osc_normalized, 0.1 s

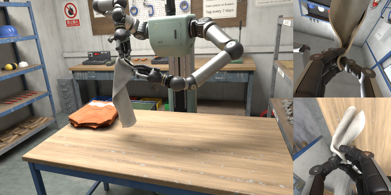R 585 -57 1265, 35 24 -91, -94 3 -35, 2, tips 0 -7 145, 23 3 145, 0 13 148, -23 -5 144. L 589 11 1191, 18 -94 30, 97 13 -18, 0, tips 0 5 142, 23 -3 144, 0 -13 147, -23 -1 144. Base. Camera 1579 657 1449, -81 -48 -33, -49 87 -8

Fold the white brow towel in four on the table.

[0.001, -0.002, -0.012, 0.066, 0.017, -0.013, 1.00, 0.000, 0.000, 0.000, 0.000, 0.000, 0.000, 0.000, 0.000, 0.000, 0.000, 0.000, 0.000, -0.010, 0.029, 0.026, 0.057, -0.003, 0.000, 1.00, 0.000, 0.000, 0.000, 0.000, 0.000, 0.000, 0.000, 0.000, 0.000, 0.000, 0.000, 0.000, 0.000, 0.000, 0.000]
